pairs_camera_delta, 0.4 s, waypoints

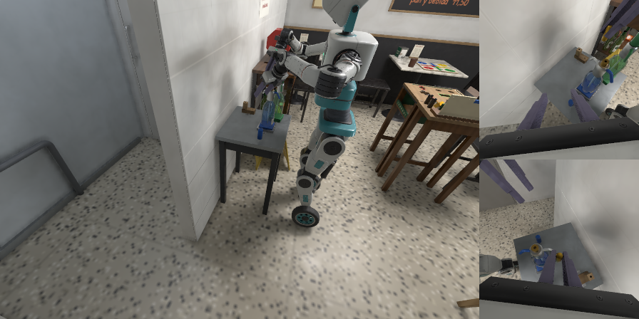R 171 -532 1359, -44 87 22, -69 -49 54, 16. L 119 -361 1170, -35 29 89, 84 -32 44, 60. Base. Camera 1496, 4 -77 -64

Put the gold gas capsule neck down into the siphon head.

R: position x=+27 y=+38 z=-51 rotation rx=-0.6 ry=-5.6 rz=-4.4 grip=-15 | L: position x=+0 y=+0 z=+0 | base forward=+0 left=+0 turn_left=+0.0
